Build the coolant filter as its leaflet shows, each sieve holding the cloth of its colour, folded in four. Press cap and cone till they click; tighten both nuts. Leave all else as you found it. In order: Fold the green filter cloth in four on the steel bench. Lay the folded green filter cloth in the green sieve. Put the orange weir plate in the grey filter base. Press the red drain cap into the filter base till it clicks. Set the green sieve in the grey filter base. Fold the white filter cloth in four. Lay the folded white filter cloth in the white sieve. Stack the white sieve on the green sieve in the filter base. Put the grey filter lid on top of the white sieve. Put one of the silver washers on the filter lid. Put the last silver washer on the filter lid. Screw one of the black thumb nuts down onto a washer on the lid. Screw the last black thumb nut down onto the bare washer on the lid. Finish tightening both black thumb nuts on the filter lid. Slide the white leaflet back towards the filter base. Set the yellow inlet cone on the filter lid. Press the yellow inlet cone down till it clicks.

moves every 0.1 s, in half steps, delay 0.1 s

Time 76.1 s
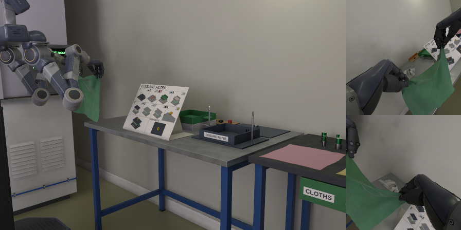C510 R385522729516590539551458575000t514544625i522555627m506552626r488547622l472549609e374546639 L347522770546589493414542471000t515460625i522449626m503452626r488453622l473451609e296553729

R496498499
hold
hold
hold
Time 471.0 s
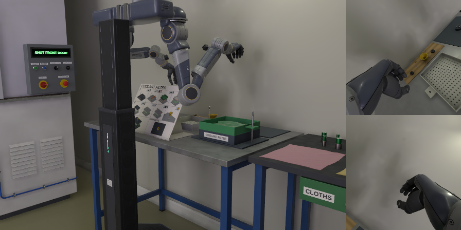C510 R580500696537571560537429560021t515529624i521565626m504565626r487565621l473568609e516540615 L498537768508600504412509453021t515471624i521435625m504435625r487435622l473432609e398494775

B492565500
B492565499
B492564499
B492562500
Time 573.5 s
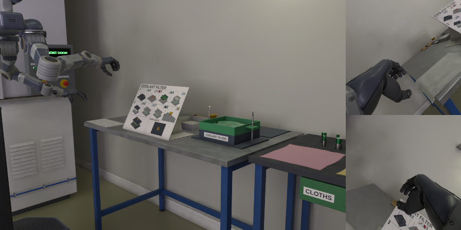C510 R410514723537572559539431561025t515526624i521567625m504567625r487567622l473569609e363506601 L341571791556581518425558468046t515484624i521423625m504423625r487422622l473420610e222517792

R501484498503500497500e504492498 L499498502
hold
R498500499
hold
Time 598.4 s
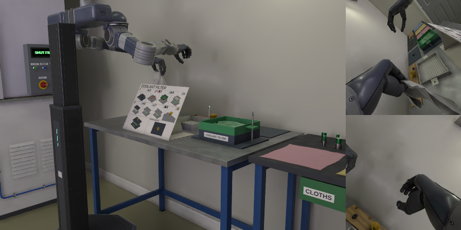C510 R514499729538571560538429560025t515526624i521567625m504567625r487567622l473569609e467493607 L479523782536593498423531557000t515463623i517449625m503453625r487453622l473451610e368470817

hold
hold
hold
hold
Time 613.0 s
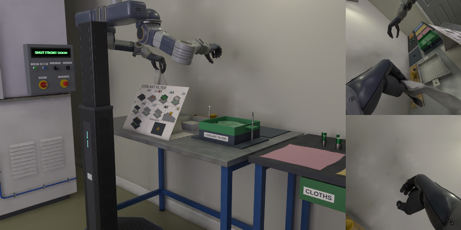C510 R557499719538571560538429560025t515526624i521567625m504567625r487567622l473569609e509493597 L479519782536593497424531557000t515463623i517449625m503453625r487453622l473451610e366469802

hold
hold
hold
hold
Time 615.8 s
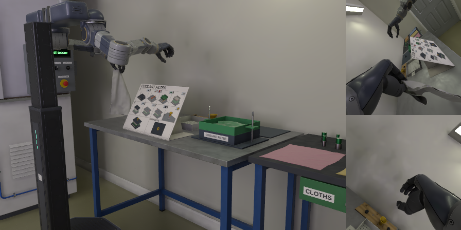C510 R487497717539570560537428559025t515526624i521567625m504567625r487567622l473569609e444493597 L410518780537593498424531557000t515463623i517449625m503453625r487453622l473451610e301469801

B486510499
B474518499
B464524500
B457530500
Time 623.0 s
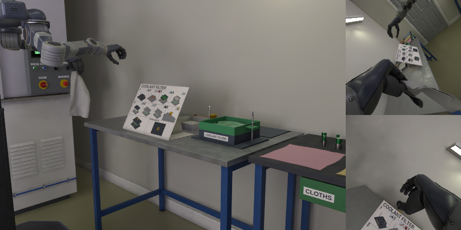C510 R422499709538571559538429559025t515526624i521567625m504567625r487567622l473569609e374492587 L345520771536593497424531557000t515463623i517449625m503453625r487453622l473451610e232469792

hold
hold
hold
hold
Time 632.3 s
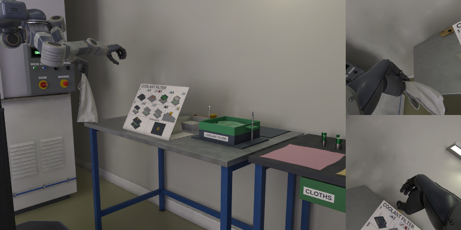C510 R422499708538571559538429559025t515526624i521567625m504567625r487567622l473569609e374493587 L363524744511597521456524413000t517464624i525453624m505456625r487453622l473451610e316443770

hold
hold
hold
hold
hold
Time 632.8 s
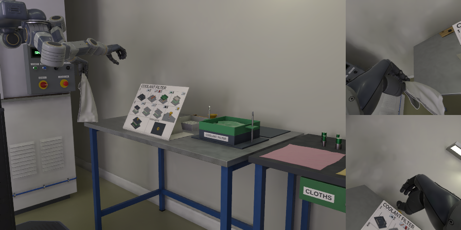C510 R422499708538571559538429559025t515526624i521567625m504567625r487567622l473569609e374493587 L363524744511597521456524413000t517464624i525453624m505456625r487453622l473451610e316443770

hold
hold
hold
hold
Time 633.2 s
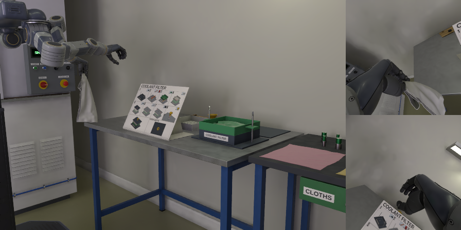C510 R422499708538571559538429559025t515526624i521567625m504567625r487567622l473569609e374493587 L363524744511597521456524413000t517464624i525453624m505456625r487453622l473451610e316443770

hold
hold
hold
hold
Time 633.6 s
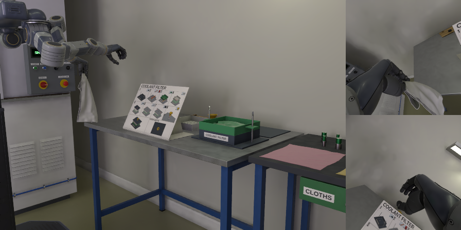C510 R422499708538571559538429559025t515526624i521567625m504567625r487567622l473569609e374493587 L363524744511597521456524413000t517464624i525453624m505456625r487453622l473451610e316443770

hold
hold
hold
hold
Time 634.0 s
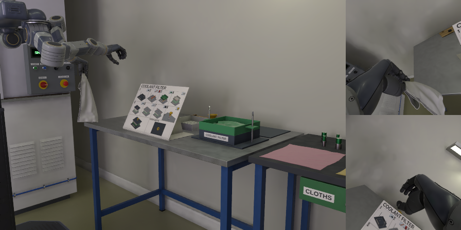C510 R422499708538571559538429559025t515526624i521567625m504567625r487567622l473569609e374493587 L363524744511597521456524413000t517464624i525453624m505456625r487453622l473451610e316443770

hold
hold
hold
hold
hold
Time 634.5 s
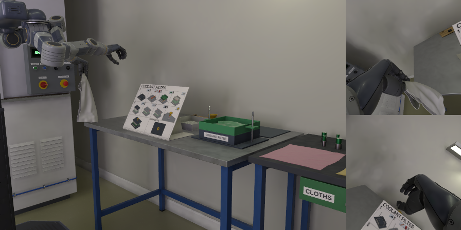C510 R422499708538571559538429559025t515526624i521567625m504567625r487567622l473569609e374493587 L363524744511597521456524413000t517464624i525453624m505456625r487453622l473451610e316443770

hold
hold
L494498498
L487502490
L478506483
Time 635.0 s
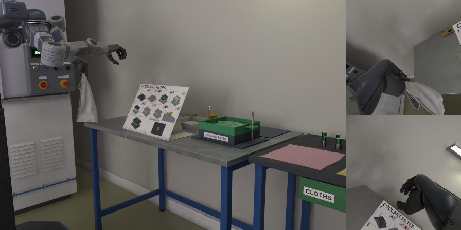C510 R422499708538571559538429559025t515526624i521567625m504567625r487567622l473569609e374493587 L363524744511597521456524413000t517464624i525453624m505456625r487453622l473451610e316443770

L473506479
L475506480
L484504488
L492500497
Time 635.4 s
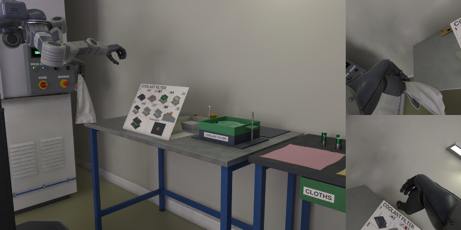C510 R422499708538571559538429559025t515526624i521567625m504567625r487567622l473569609e374493587 L359525740512597521456524413000t517464624i525453624m505456625r487453622l473451610e319445769

hold
hold
hold
R496502499 L497504500
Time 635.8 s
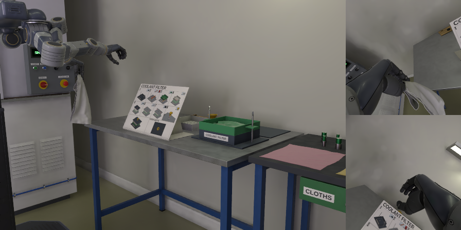C510 R422499708538571559538429559025t515526624i521567625m504567625r487567622l473569609e374493587 L358526739511597521456524413000t517464624i525453624m505456625r487453622l473451610e319445769

R496510499e502512501 L496512499e500508497
R497522500e503524502 L496522499e500518497
R497530500e504532501 L497530500e498530499
R497538500e502538501 L497538500e499538502
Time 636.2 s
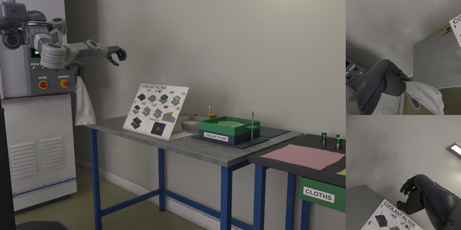C510 R422502708538571559538429559025t515526624i521567625m504567625r487567622l473569609e373495587 L358529739511597521456524413000t517464624i525453624m505456625r487453622l473451610e319447768

R497546500e499546502 L497546500e502546501
R496550499e496550502 L497550500e503548500
R496546499e499548502 L497548500e502548501
R496540499e502542501 L497540500e499544502
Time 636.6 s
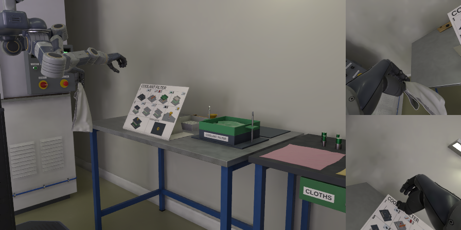C510 R422513708538571559538429559025t515526624i521567625m504567625r487567622l473569609e373505587 L358539739511597521456524413000t517464624i525453624m505456625r487453622l473451610e320457768

R497538500e503540502 L497538500e499540502
R496540502e503540502 L496540502e500540500
R496538502e503538502 L496538499e500540500
R496538499e502540501 L496538499e500540500
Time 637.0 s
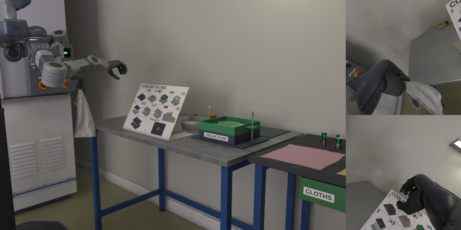C510 R422522708538571559538429559025t515526624i521567625m504567625r487567622l473569609e373515587 L358548739511597521456524413000t517464624i525453624m505456625r487453622l473451610e320466768

R496540499e500542500 L497542500e500542500
R497538500e502540501 L497540500e499540502
R497536500e504536501 L497536500e499538502
R497538500e503538500 L497538500e499540502
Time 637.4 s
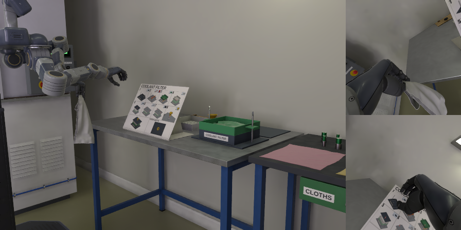C510 R422531708538571559538429559025t515526624i521567625m504567625r487567622l473569609e373524587 L358557739511597521456524413000t517464624i525453624m505456625r487453622l473451610e320475768

R497540500e502542501 L497540500e499542502
R497540500e502542501 L497540500e500542500
R496540499e502542501 L497540500e500540500
R496538499e502540501 L497538500e499540502
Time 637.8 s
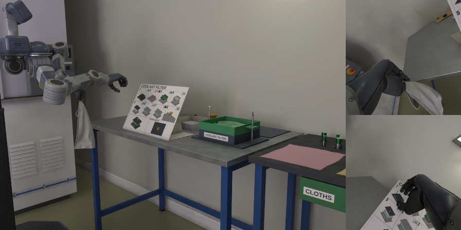C510 R422540708538571559538429559025t515526624i521567625m504567625r487567622l473569609e373533587 L358566739511597521456524413000t517464624i525453624m505456625r487453622l473451610e320484768

R497538500e502540501 L496538499e499542502
R497538500e502540501 L496540499e500540500
R497538500e503538500 L497538500e500540500
R497538500e503538500 L497538500e499540502
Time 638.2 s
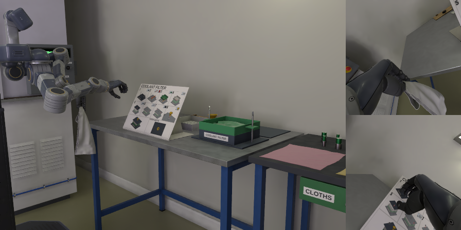C510 R422550708538571559538429559025t515526624i521567625m504567625r487567622l473569609e373544587 L358576739511597521456524413000t517464624i525453624m505456625r487453622l473451610e320496768

R497536500e503538500 L497538500e499540502
R497532500e504536501 L497534500e497536500
R496524499e506528499 L497524500e494528501
R496514499e504516501 L497514500e497518500
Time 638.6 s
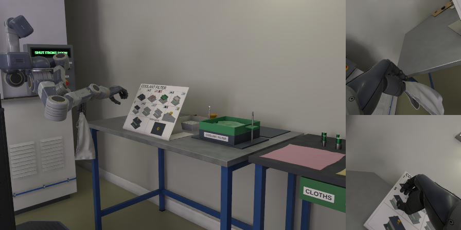C510 R422557708538571559538429559025t515526624i521567625m504567625r487567622l473569609e373550587 L358584739511597521456524413000t517464624i525453624m505456625r487453622l473451610e319502768

R497504500
hold
hold
hold
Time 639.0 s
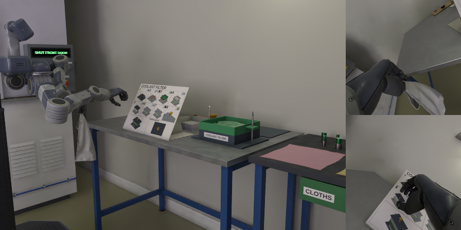C510 R422559708538571559538429559025t515526624i521567625m504567625r487567622l473569609e374552587 L358585739511597521456524413000t517464624i525453624m505456625r487453622l473451610e319504768

R497500500
hold
hold
hold
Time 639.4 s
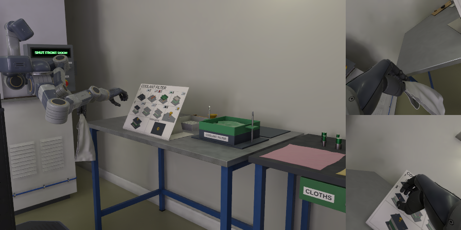C510 R422559708538571559538429559025t515526624i521567625m504567625r487567622l473569609e374553587 L358585739511597521456524413000t517464624i525453624m505456625r487453622l473451610e319504768

L499502502
L505508507
L513512516
L515514520
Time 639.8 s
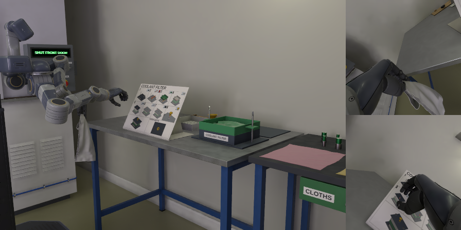C510 R422559708538571559538429559025t515526624i521567625m504567625r487567622l473569609e374553587 L359587740511597521456524413000t517464624i525453624m505456625r487453622l473451610e319505769

L515516520
L515514520
L515514520500500497500
L515514520e498504503
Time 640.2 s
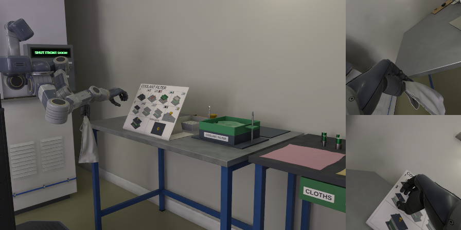C510 R422559708538571559538429559025t515526624i521567625m504567625r487567622l473569609e374553587 L363590744511597521456524413000t517464624i525453624m505456625r487453622l473451610e318507770

L516514518
L518508516
L516506515
L514504514
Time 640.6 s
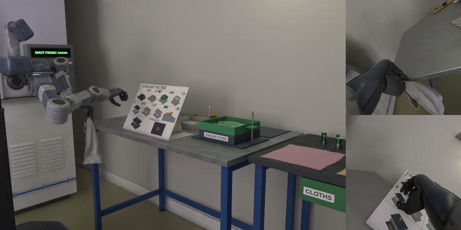C510 R422559708538571559538429559025t515526624i521567625m504567625r487567622l473569609e374553587 L367593748512597521456524413000t517464624i525453624m505456625r487453622l473451610e318508771

L514502514
L514502514
L516502512
L516504512e502498497
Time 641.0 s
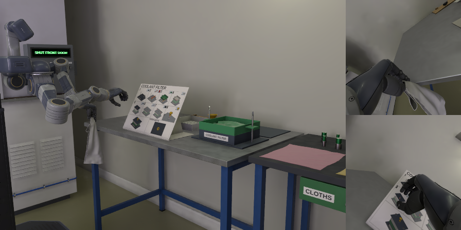C510 R422559708538571559538429559025t515526624i521567625m504567625r487567622l473569609e374553587 L371594751512597521456524413000t517464624i525453624m505456625r487453622l473451610e317509772

L516504512
L516502512
L514502514
L516500515
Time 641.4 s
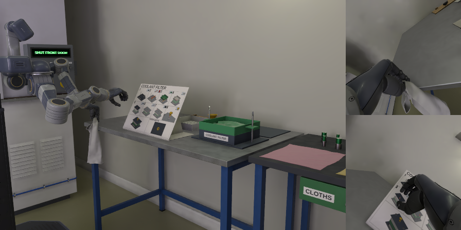C510 R422559708538571559538429559025t515526624i521567625m504567625r487567622l473569609e374553587 L375595754512597521456524413000t517464624i525453624m505456625r487453622l473451610e318509772

L517500514
L517500511
L517498511
L517498511
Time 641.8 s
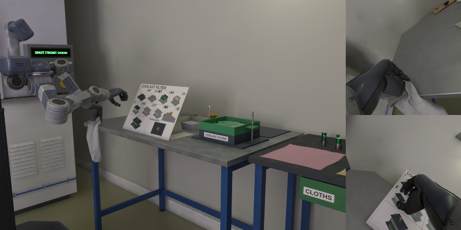C510 R422559708538571559538429559025t515526624i521567625m504567625r487567622l473569609e374553587 L379595757512597521456524413000t517464624i525453624m505456625r487453622l473451610e318510773

L516500512
L516500512e502500497
L517498514e504498495
L517498514
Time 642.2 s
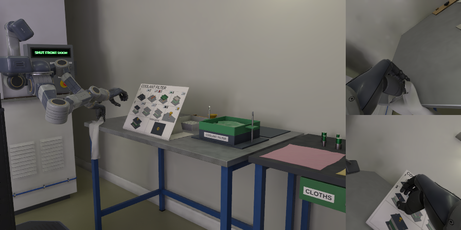C510 R422559708538571559538429559025t515526624i521567625m504567625r487567622l473569609e374553587 L384595760512597521456524413000t517464624i525453624m505456625r487453622l473451610e318511772

L516500512
L516500512
L516498512
L509498507
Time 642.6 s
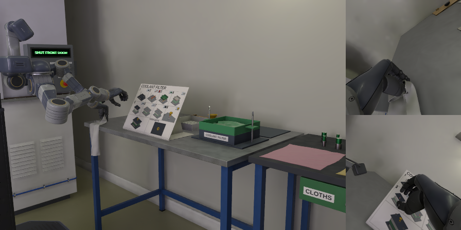C510 R422559708538571559538429559025t515526624i521567625m504567625r487567622l473569609e373553587 L388595762512597521456524413000t517464624i525453624m505456625r487453622l473451610e319512772

hold
hold
hold
hold
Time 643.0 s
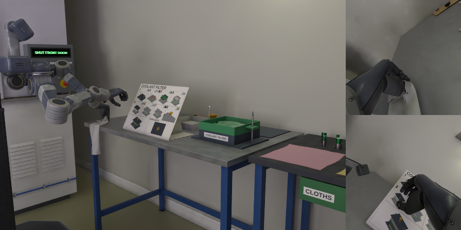C510 R422559708538571559538429559025t515526624i521567625m504567625r487567622l473569609e373553587 L390595763512597521456524413000t517464624i525453624m505456625r487453622l473451610e319512772

hold
hold
hold
hold
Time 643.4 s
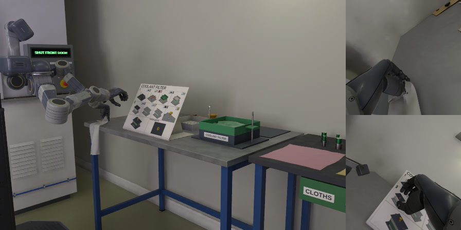C510 R422559708538571559538429559025t515526624i521567625m504567625r487567622l473569609e373553587 L390595763512597521456524413000t517464624i525453624m505456625r487453622l473451610e319512772

hold
hold
hold
hold
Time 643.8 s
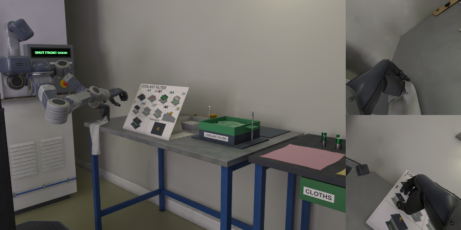C510 R422559708538571559538429559025t515526624i521567625m504567625r487567622l473569609e373553587 L390595763512597521456524413000t517464624i525453624m505456625r487453622l473451610e319512772

hold
hold
hold
hold
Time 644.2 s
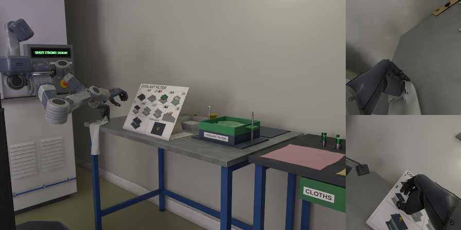C510 R422559708538571559538429559025t515526624i521567625m504567625r487567622l473569609e373553587 L390595763512597521456524413000t517464624i525453624m505456625r487453622l473451610e319512772

R485512496509506489500t500494500i500506500m500507500r500506500l500507500e460570509
R476520491518512481500t500492500i500508500m500508500r500508500l500508500e414630522
R478514493516512482500e418610527
R484506498509506489500e448560520
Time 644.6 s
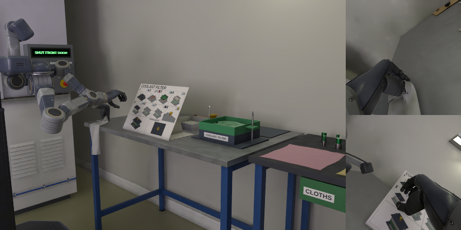C510 R420562707548562562535421551037t515521624i521573625m504573625r487574622l473576609e360572591 L390595763512597521456524413000t517464624i525453624m505456625r487453622l473451610e319512772

R491506498505504494500e470530512
R494506498507504495500e483510502
R491506498505504494500e492498494
R490510497504506495500e504484488
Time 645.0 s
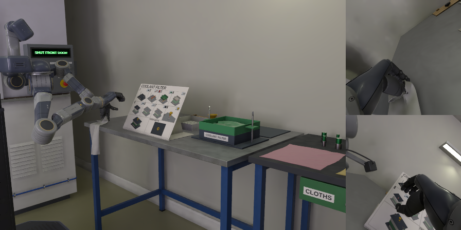C510 R418563707553556563532417546041t515519624i521575625m504575625r487575622l473577609e355576591 L390595763512597521456524413000t517464624i525453624m505456625r487453622l473451610e319512772

R490508497505506494500e515472481
R490504497507504491500e519468482
R486508499510504487500e513476487
R481510498513506487500e507488495
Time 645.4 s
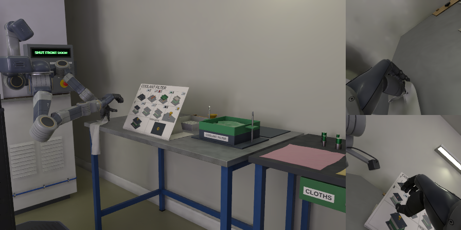C510 R417565706558551563530414542041t515519624i521575625m504575625r487575622l473577609e357571588 L390595763512597521456524413000t517464624i525453624m505456625r487453622l473451610e319512772

R482510496514508486500e503498500
R481516495516510482500e508502506
R474522495520514478500e521504512
R471524495521514476500e534508522
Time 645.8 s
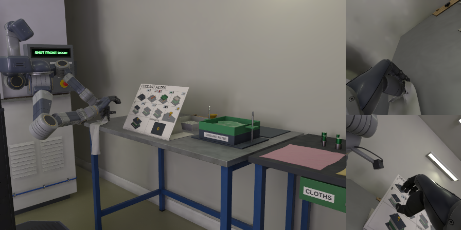C510 R414567705567537564522407530041t515519624i521575625m504575625r487575622l473577609e358569588 L390595763512597521456524413000t517464624i525453624m505456625r487453622l473451610e319512772

R471524495521516476500e541516532
R474526495523516475500e542522541
R474526495521516473500e538528548
R474526495521516473500e519540550
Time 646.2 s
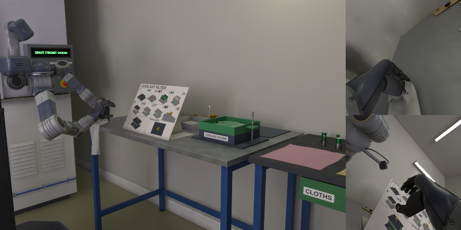C510 R408572704579513560507401512041t515519624i521575625m504575625r487575622l473577609e366572594 L390595763512597521456524413000t517464624i525453624m505456625r487453622l473451610e319512772

R474526495521518476500e496552550
R475526496521518476500e480556551
R475526496521516476500
R473528502509516476500
